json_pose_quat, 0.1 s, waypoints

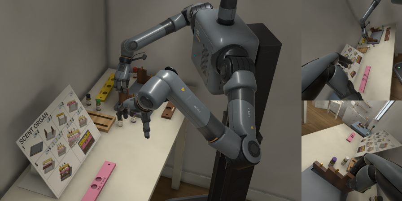R 380 -361 129, -5 3 -100, 54 84 0, 6, tips 17 34 124, 24 57 126, 6 57 124, -13 54 121. L 431 303 455, 1 0 -100, -36 93 -1, 96, tips 17 13 122, 29 -106 123, 6 -107 125, -18 -107 121. Base. Camera 617 1311 1308, -18 -79 -59, -98 19 4
{"right": {"position": [0.380, -0.361, 0.129], "rotation": [0.026, -0.281, -0.959, -0.006], "gripper": 0.006, "thumb": [0.017, 0.034, 0.124], "index": [0.024, 0.057, 0.126], "middle": [0.006, 0.057, 0.124], "ring": [-0.013, 0.054, 0.121]}, "left": {"position": [0.431, 0.303, 0.455], "rotation": [0.003, -0.184, 0.983, -0.003], "gripper": 0.096, "thumb": [0.017, 0.013, 0.122], "index": [0.029, -0.106, 0.123], "middle": [0.006, -0.107, 0.125], "ring": [-0.018, -0.107, 0.121]}, "base": [0.000, 0.000, 0.000]}

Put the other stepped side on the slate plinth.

{"right": {"position": [0.383, -0.361, 0.116], "rotation": [0.040, -0.244, -0.969, -0.011], "gripper": 0.000, "thumb": [0.020, 0.065, 0.111], "index": [0.022, 0.036, 0.117], "middle": [0.006, 0.051, 0.121], "ring": [-0.013, 0.049, 0.119]}, "left": {"position": [0.431, 0.303, 0.454], "rotation": [0.001, -0.184, 0.983, -0.003]}}
